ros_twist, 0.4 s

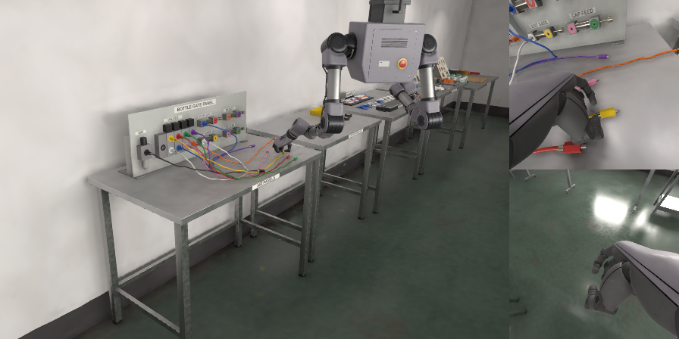R 267 -391 217, 53 -9 -84, -64 -69 -33, 12, tips 15 28 108, 23 65 109, 5 43 74, -11 40 66, -27 38 60. L 343 351 15, 31 -18 -93, -39 -92 5, 11, tips 16 -28 109, 22 -65 110, 5 -44 74, -11 -40 66, -27 -37 60. Base. Camera -1803 998 764, 91 -21 -36, -21 -98 2

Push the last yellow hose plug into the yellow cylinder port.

right_twist: {linear: {x: 0.000, y: 0.000, z: 0.000}, angular: {x: 0.00, y: 0.00, z: 0.00}}
right_gripper: {position: 0.011}
right_thumb: {thumb_x: 0.000, thumb_y: 0.000, thumb_z: 0.000}
right_index: {index_x: 0.000, index_y: 0.000, index_z: 0.000}
right_middle: {middle_x: 0.000, middle_y: 0.000, middle_z: 0.000}
right_ring: {ring_x: 0.000, ring_y: 0.000, ring_z: 0.000}
right_little: {little_x: 0.000, little_y: 0.000, little_z: 0.000}
left_twist: {linear: {x: 0.005, y: -0.004, z: -0.040}, angular: {x: 0.00, y: 0.00, z: 0.01}}
left_gripper: {position: 0.011}
left_thumb: {thumb_x: 0.000, thumb_y: 0.000, thumb_z: 0.000}
left_index: {index_x: 0.000, index_y: 0.000, index_z: 0.000}
left_middle: {middle_x: 0.000, middle_y: 0.000, middle_z: 0.000}
left_ring: {ring_x: 0.000, ring_y: 0.000, ring_z: 0.000}
left_little: {little_x: 0.000, little_y: 0.000, little_z: 0.000}
cmd_vel: {linear: {x: 0.000, y: 0.000}, angular: {z: 0.000}}
